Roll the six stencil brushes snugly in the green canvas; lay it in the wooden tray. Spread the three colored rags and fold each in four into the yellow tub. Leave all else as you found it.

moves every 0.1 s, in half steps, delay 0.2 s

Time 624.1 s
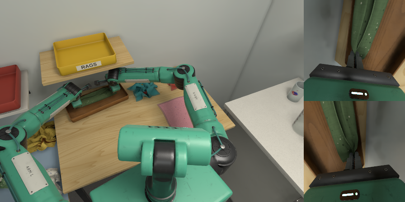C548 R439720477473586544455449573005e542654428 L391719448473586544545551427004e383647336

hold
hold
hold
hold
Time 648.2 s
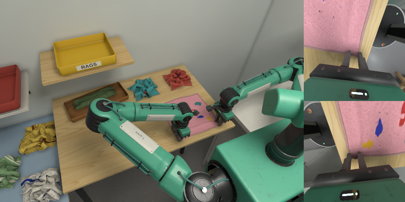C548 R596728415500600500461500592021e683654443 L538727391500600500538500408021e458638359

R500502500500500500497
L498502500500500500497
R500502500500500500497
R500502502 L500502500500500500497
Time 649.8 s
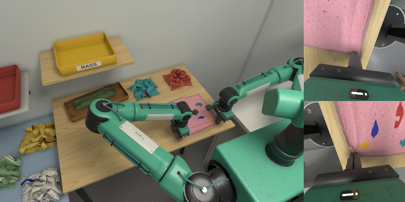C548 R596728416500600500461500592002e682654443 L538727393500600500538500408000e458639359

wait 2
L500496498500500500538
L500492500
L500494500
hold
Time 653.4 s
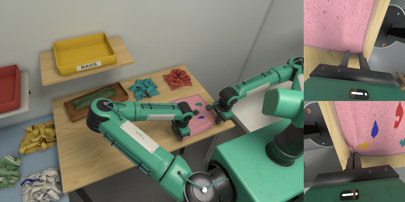C548 R596728416500600500461500592003e682654443 L538727393499600501538501408030e459639359

L500504498502500502497
hold
L500504498500500500497
hold
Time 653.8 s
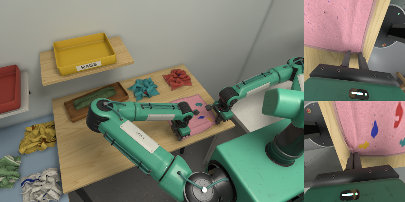C548 R596728416500600500461500592003e682654443 L538727393499600501538502408024e459639360

L498504500500500500497
hold
L500504500500500502497
hold
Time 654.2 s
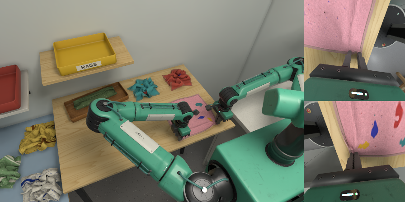C548 R596728416500600500461500592003e682654443 L538727393499600501538501408019e458639359

L500504498502500500497
hold
L498504498500500500497
hold
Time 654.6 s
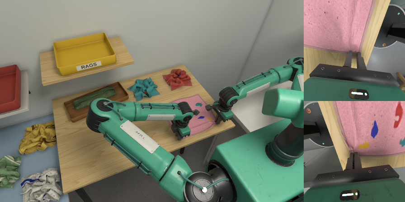C548 R596728416500600500461500592003e682654443 L538727393499600501538502408015e459639360

L500504500500500502497
hold
L500504498500500500497
hold
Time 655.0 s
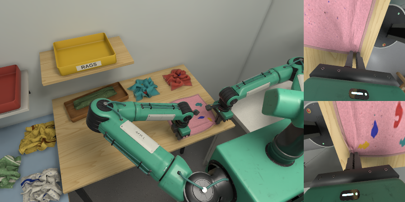C548 R596728416500600500461500592003e682654443 L538727393499600501538501408010e459639360

L500504498500500500497
hold
hold
hold
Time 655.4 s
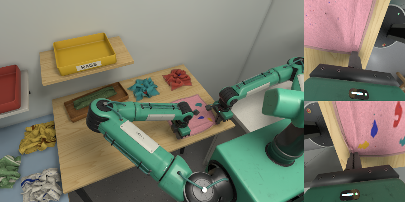C548 R596728416500600500461500592003e682654443 L538727393499600501538501408000e459639359

L498506500
hold
L498504500
hold
hold
L498504500
hold
hold
L498504502
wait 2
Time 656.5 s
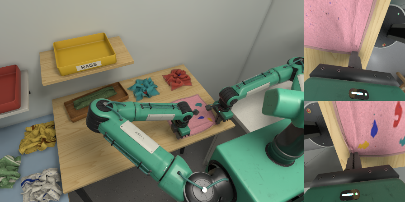C548 R596728416500600500461500592003e682654443 L538727393499600501538501408000e458639359

hold
hold
L498504500
hold
hold
L498504500
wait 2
L498504500
hold
L498504500
hold
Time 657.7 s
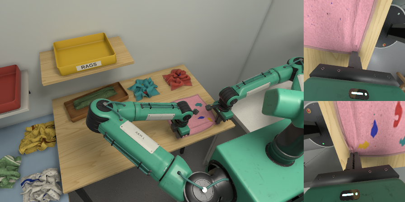C548 R596728416500600500461500592003e682654443 L538727394499600501538501408000e458639359

L498504500
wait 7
L500494498
L500490498
L502488496
L504486492
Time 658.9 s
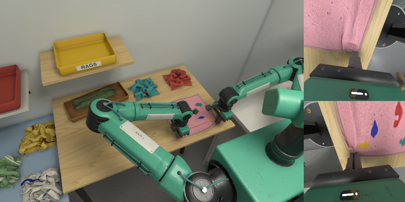C548 R596728416500600500461500592003e682654443 L538727394499600501538501408000e458639359

L504486490502498500500
L503488488
L504492492500500500500
hold
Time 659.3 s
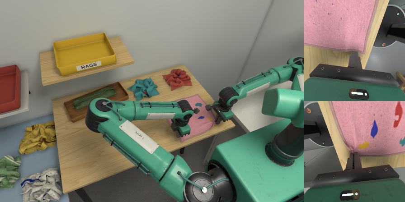C548 R596728416500600500461500592003e682654443 L538725393499600501539502408000e458637358

hold
hold
L500498498500500500540
L500498498500500500540
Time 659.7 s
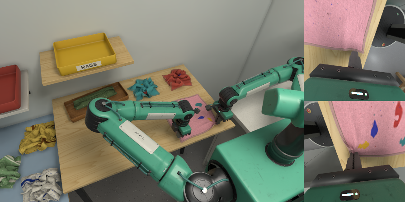C548 R596728416500600500461500592003e682654443 L538724392499600501539502408000e458637358

L500500498500500500540
L502500498500500500527
hold
hold
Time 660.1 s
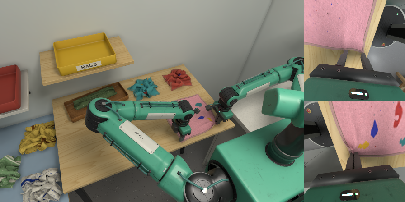C548 R596728416500600500461500592003e682654443 L538724392499600501539501408051e458637358

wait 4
L506500498500500500494
L512504497
L512506497
L508508498
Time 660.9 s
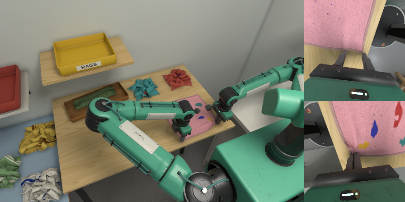C548 R596728416500600500461500592003e682654443 L539724392499600501539501408045e458637359

L504512498
L502512498
L500508498
hold
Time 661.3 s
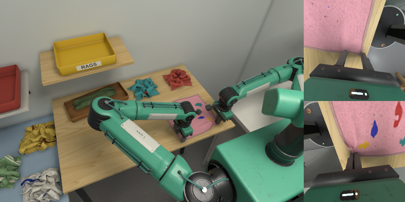C548 R596728416500600500461500592003e682654443 L541726392499600501539501408045e460638361

hold
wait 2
L500500498
L500502498
L500504498
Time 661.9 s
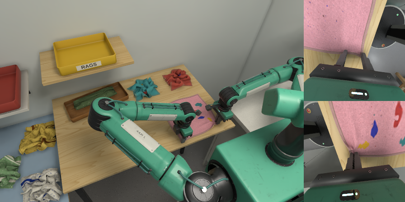C548 R596728416500600500461500592003e682654443 L541727392499600501539501408045e460639361

L502504498
hold
L500504498
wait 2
L500504498502500500497
hold
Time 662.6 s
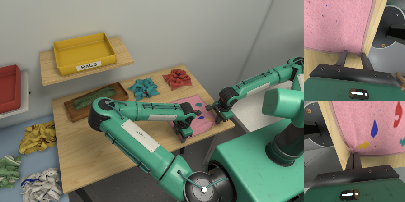C548 R596728416500600500461500592003e682654443 L541727392499600501539501408045e460639361

L500502500500500500497
L500502500500500500497
L500502500500500500497
L500502498500500500497
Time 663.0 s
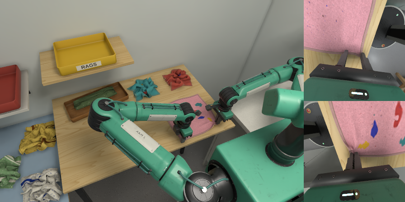C548 R596728416500600500461500592003e682654443 L541727392500600501539501408040e460640361

L500504498502500500497
L500504498502500500497
L500502498500500502497
L500502500500500502497
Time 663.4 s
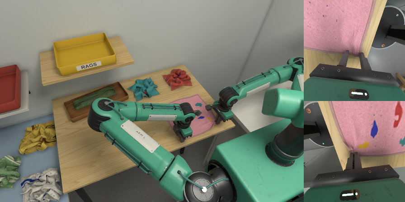C548 R596728416500600500461500592003e682654443 L541727392500600502539501408034e459640361

L500504500500500500497
L500504498500500500497
L500502498500500500497
L500502498500500500497
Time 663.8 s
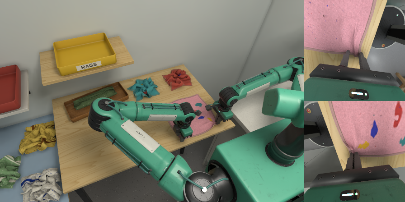C548 R596728416500600500461500592003e682654443 L541728392500600501539501408029e460640361

L500502500502500500497
hold
L500504498500500500497
hold
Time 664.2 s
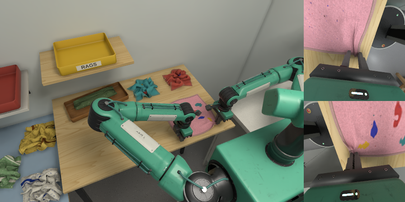C548 R596728416500600500461500592003e682654443 L541727392500600502538502408024e459640361

L500502498500500500497
hold
L500504498500500500497
hold
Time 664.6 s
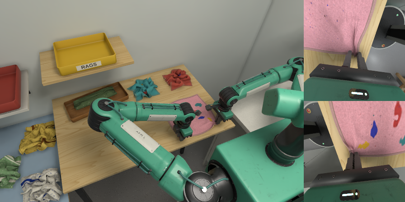C548 R596728416500600500461500592003e682654443 L541727392500600501539501408019e459640361

L500502498500500502497
hold
L500504498500500500497
hold
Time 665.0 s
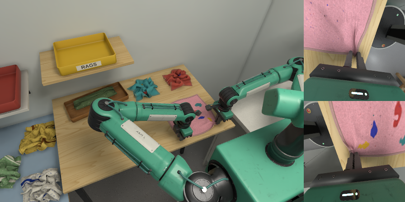C548 R596728416500600500461500592003e682654443 L541727392499600501538502408014e459640361

L500502498500500500497
hold
L500504498500500500497
hold
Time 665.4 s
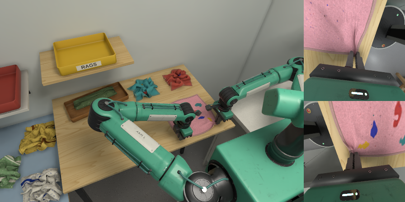C548 R596728416500600500461500592003e682654443 L541727392500600501538501408008e459640361

L500502498
hold
hold
L500504500
hold
L498502500
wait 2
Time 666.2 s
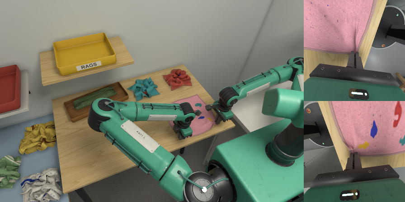C548 R596728416500600500461500592003e682654443 L541727392500600501538501408003e459640361

L500504500
hold
L500502500
hold
L498504502
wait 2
L500502500
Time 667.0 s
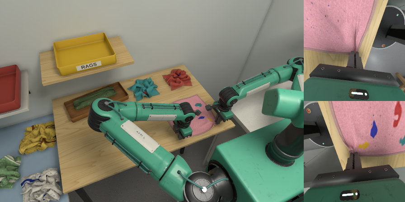C548 R596728416500600500461500592003e682654443 L540728392500600501538501408003e459640361

hold
L498502502
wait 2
L500504500
hold
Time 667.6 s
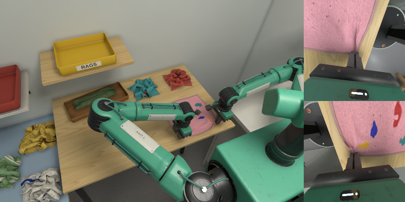C548 R596728416500600500461500592003e682654443 L540728393500600501539501408003e459640361

hold
L500502502
hold
L498504502
hold
L498502500
hold
